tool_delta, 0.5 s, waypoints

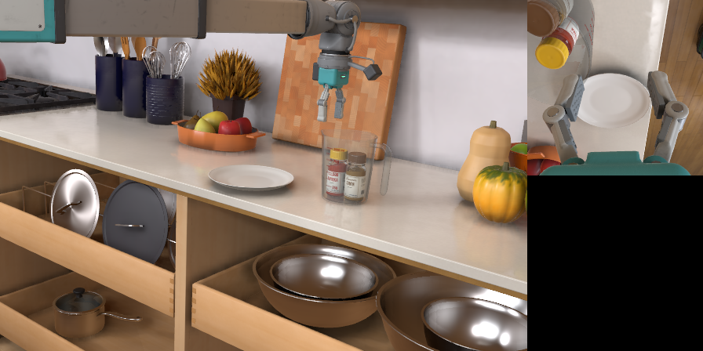R 148 222 1307, 0 100 -1, -61 -1 -79, 51. Camera 417, 1 26 97, 100 -5 0

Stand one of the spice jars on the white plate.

R472412499500500500500
